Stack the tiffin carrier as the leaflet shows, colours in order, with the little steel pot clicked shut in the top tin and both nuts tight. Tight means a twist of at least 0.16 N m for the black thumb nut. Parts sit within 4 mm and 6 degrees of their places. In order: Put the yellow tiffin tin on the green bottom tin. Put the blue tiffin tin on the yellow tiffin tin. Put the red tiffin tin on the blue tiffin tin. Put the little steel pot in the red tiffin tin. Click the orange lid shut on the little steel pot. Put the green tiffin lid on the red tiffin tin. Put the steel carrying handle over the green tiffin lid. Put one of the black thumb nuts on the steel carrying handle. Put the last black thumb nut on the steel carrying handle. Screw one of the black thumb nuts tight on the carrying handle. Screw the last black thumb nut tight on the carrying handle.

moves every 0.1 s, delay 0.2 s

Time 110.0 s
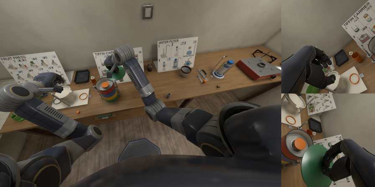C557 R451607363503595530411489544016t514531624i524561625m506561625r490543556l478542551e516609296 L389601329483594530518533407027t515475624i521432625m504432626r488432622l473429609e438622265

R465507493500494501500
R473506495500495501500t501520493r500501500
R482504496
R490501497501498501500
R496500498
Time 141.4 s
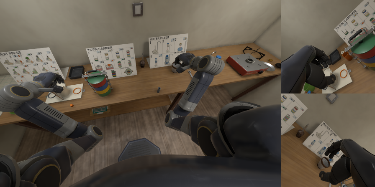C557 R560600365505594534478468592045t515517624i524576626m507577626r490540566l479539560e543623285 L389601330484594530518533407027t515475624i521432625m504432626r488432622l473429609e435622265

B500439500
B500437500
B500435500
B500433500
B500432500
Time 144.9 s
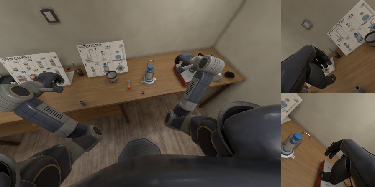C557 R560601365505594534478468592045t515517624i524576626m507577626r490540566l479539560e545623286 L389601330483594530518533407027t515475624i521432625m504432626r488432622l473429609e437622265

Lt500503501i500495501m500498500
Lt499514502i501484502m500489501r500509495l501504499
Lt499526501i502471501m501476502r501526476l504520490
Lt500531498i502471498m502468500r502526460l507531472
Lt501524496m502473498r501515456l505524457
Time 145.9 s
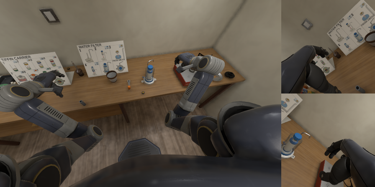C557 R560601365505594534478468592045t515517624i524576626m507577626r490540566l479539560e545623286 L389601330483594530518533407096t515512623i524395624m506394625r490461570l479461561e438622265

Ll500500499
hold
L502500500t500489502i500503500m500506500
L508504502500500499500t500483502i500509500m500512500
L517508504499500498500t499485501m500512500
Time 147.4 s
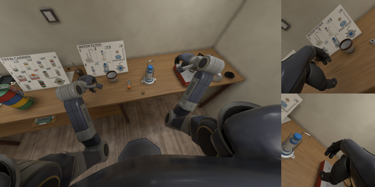C557 R559601365505594534478468592045t515517624i524576626m507577626r490540566l479539560e545623286 L426621342495597522518523404046t515484625i524423626m506423625r490460566l479461560e447628250

L543521514498501496500
L542521514497501496500
L542520513497501496500
L542520513498501496500
L542521513498501496500
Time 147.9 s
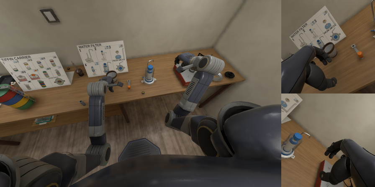C557 R559601365505594534478468592045t515517624i524576626m507577626r490540566l479539560e545623286 L451633350503599517518516403044t515482625i524424626m506424625r490460566l479461560e449628249

L542521513498501496500
L542521513498501496500
L542521513498501496500
L542521513498501496500
L542521513498501496500e516492515
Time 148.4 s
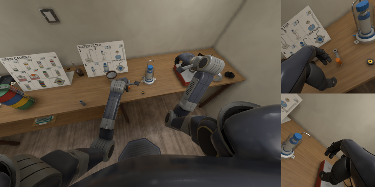C557 R559601365505594534478468592045t515517624i524576626m507577626r490540566l479539560e545623286 L475645357510599512517510402043t515482625i524424626m506424625r490460566l479461560e453626254

L542521513498501496500
L541520513498501496500
L537519512498501496500
L531519510498501496500
L520519506499500497500
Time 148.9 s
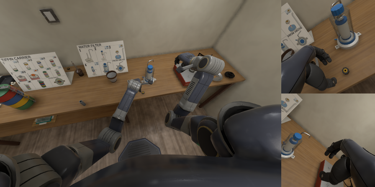C557 R559601365505594534478468592045t515517624i524576626m507577626r490540566l479539560e544623286 L499658365517598506516504401043t515482625i524424626m506424625r490460566l479461560e462621263

L510518503499500497500
L503514500
L499509499
hold
hold
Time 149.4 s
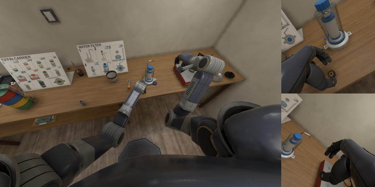C557 R559601365505594534478468592045t515517624i524576626m507577626r490540566l479539560e544623286 L507667367522598503515500401043t515482625i524424626m506424625r490460566l479461560e466617268

hold
L495504501
L492509503500500499500
L491515504
L493519503
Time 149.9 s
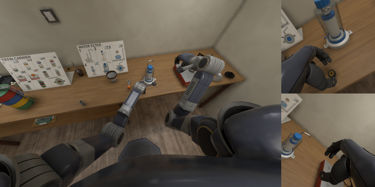C557 R559601365504594534478468592045t515517624i524576626m507577626r490540566l479539560e544623286 L506669368522598504515500401043t515482625i524424626m506424625r490460566l479461560e465618268

L496517500
L498514499
L499511499
L500507499t500495500i500505500m500504500
L499503499500501500500t500487500i500513500m500512500
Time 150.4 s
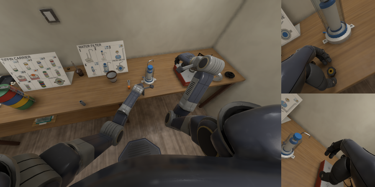C557 R559601365504594534478468592045t515517624i524576626m507577626r490540566l479539560e544623286 L504679369522597503515500401043t515482625i524424626m506424625r490460566l479461560e464617270

L499501499i500513500m500512500
Lt500489500m500512500
L500501498500499500500t500500499i500502499m500505500
L499501497t501496498i499503499m500500499
Lt501490497i499505499m500502498r500500497l500500498
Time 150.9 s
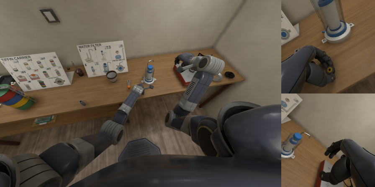C557 R559601365505594534478467592045t515517624i524576626m507577626r490540566l479539560e544623286 L504680370522597504515500401022t515472625i524436626m507436626r490460566l479461560e464616271

L499501498500501500500t501485496i499507498m499504498l501500497
Lr500500497
Li499508498m500505499r500500497l501499497
hold
L499499498r500500497l500500498
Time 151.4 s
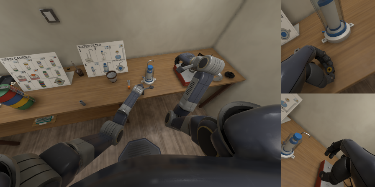C557 R559601365504594534478468592045t515517624i524576626m507577626r490540566l479539560e544623286 L504680369522597504514500401020t515471624i524436625m506435625r490460563l479461557e464617270

L500491498r500500497l500500498
L499482498
L494473497500499500500t502487497m499505498r499499497l500499498
L487469494500499501500
L476469490501499502500
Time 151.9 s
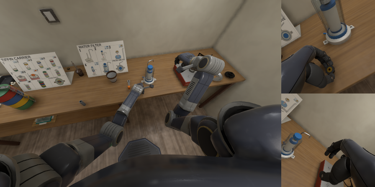C557 R559601365504594534478468592045t515517624i524576626m507577626r490540566l479539560e544623285 L503675369522597504515500401020t514471624i524436626m507435625r491460559l479460553e464617269

L465470487502499503500r500499499l500499499
L459472485503499504500
L457474484503499505500
L456474484502499505500r500499499
L456474484502499504500
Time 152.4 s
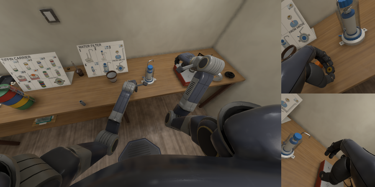C557 R559601365504594534478468592045t515517624i524576626m507577626r490540566l479539560e544623286 L487659363517598508517505402020t515471624i524436626m506436625r490458557l478459551e458623260

L457474484503500504500
L457474484503500505500
L456474484502499504500
L456474484502498504500
L457475484503499505500
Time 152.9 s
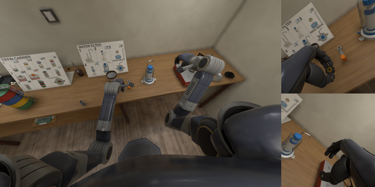C557 R559601365504594534478468592045t515517624i524576626m507577626r490540566l479539560e545623286 L462644355508599513517512402020t515471624i524436626m506436625r490458556l478459551e451627251

L457474484503499505500
L457474483502499504500
L458474483502499504500
L457475484503499504500
L457475484503499504500
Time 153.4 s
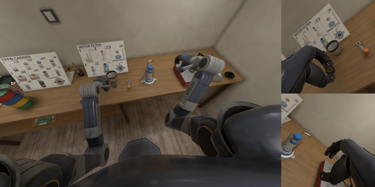C557 R559601365505594534478468592045t515517624i524576626m507577626r490540566l479539560e545623286 L435628346499598519518519404020t515471624i524436626m506436625r490458556l478459551e447628248

L457474484503499504500
L457474484503499505500
L458474484502499505500e496495518
L458474484502499504500e494494522
L460476484503499504500e490493522
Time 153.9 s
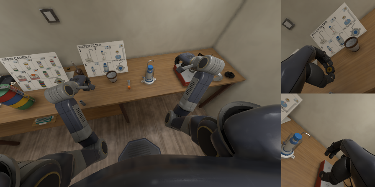C557 R560601365505594534478468592045t515517624i524576626m507577626r490540566l479539560e545623286 L411614337491596525518526405020t515471624i524436626m506436625r490458556l478459551e445627254

L462478485503499504500
L469481488502499503500
L475484490501499503500
L483489493
L490493495501500501500
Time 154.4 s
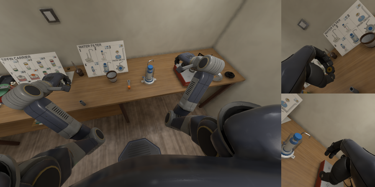C557 R560600365505594534478468592045t515517624i524576626m507577626r490540566l479539560e545623286 L393603331485595528518531407020t515471624i524436626m506436625r490458556l478459551e440624263

hold
L499499498
hold
Lt502488497i498509497
hold
B504505504
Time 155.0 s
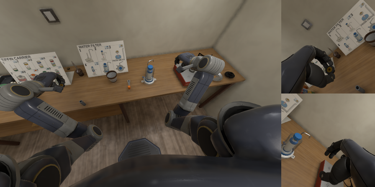C557 R560600365505594534478468592045t515517624i524576626m507577626r490540566l479539560e545623286 L389601330483594529517532407020t515471624i524436626m506436625r490458556l478459551e437622266

B510514511
B517523519
B523532525
B528539531
B532545536
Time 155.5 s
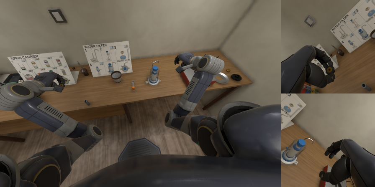C557 R559601366504594534478467592045t515517624i524576626m507577626r490540566l479539560e545623285 L388600330483594529517532407020t515471624i524437626m506436625r490458556l478459551e438622266

B534549540
B536552541
B536552541
B535550540
B533546538
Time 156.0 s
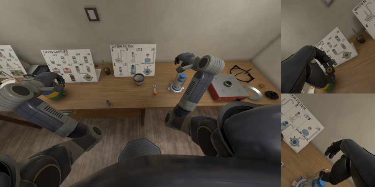C557 R559600365504594534478468592045t515517624i524576626m507577626r490540566l479539560e549623283 L389601330483594529517532407020t515471624i524437626m506436625r490458556l478459551e441622265

B529541534
B525535529
B519527522
B513518514
B506509507
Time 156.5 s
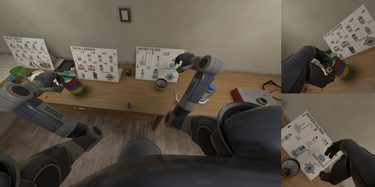C558 R560600365505594534478468592045t515517624i524576626m507577626r490540566l479539560e546623285 L390601329484594529518532407020t515471624i524437626m506436625r490458556l478459551e439622265

B504503504
B509502506
B519505512
B528508518
B535511523
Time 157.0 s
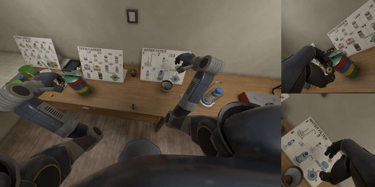C557 R559600366504594535479467592045t515517624i524576626m507577626r490540566l479539560e544623286 L389600330483594530517533407020t515471624i524437626m506436625r490458556l478459551e437622267

B541513527
B546515531
B550516534
Lt501487496m501505498 B553517535
B554517536
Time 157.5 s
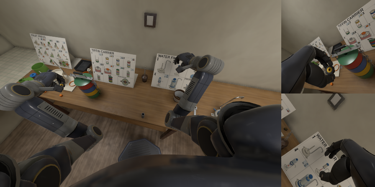C557 R559601366504594534478468592045t515517624i524576626m507577626r490540566l479539560e547623283 L389601330483594529517532407020t515471624i524437626m506436625r490458556l478459551e439622264

B554517536
B552517535
Lt501490498i499506498m500503499r500499499 B549516533
Lt501491498 B545515530
B539513526
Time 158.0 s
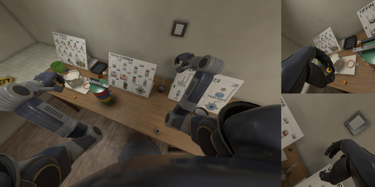C558 R560601365505594534478468592045t515517624i524576626m507577626r490540566l479539560e547623282 L389601329483594529517532407020t514472624i524437625m507436625r490458556l478459551e439622263

Lm499502499 B532510522
B525507517
B517505511
B508502505
hold
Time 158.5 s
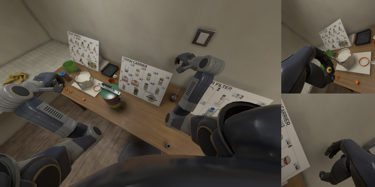C558 R560600365505594534478468592045t515517624i524576626m507577626r490540566l479539560e546623284 L389601329483594529517532407021t514472624i524437625m506436625r490457556l478459551e439622264

hold
hold
hold
Lt502489498m500503499
hold
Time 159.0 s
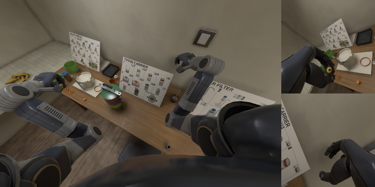C557 R560600365505594534478467592045t515517624i524576626m507577626r490540566l479539560e544623286 L389601330483594529517532407021t514472624i524437625m506436625r490457556l478459551e437622266

Lm500504499
Lt502489497i499507498
hold
Rt500501500i500499500m500499500
R500500500500498499500
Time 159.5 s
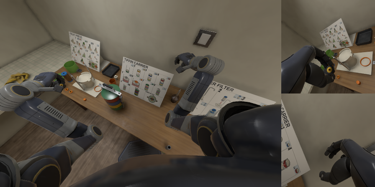C557 R560600365505594534478467592045t515517624i524576626m507577626r490540566l479539560e545623286 L389601330483594529517532407020t515472625i524436625m506436625r490457556l478459551e437622266

R500502502499495498500
R501503503499492496500
R502505505499488494500
R502506506498486493500
R501506507498485493500
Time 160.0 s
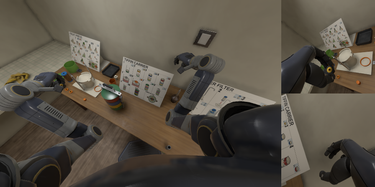C557 R560602367506594533468470590043t515518624i524576626m506576625r490540566l479539560e546622287 L389601330483594529517532407020t515472624i524436625m506436625r490457556l478459551e437622266

R501507507498484492500
R501507507497483492500
R502507507497484492500
R502507507498484492500
R501507507498484492500
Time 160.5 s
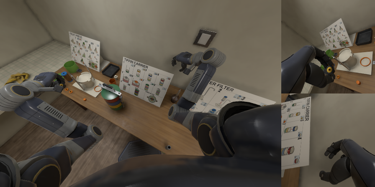C557 R561606371510595531438481577043t515518624i524576626m506576625r490540566l479539560e550619293 L389601330483594529517532407020t515472624i524436625m506436625r490457556l478459551e437622266

R501507507498484492500
R503513506498485494500
R504519507499487495500
R505525507499490497500
R506527506500494499500
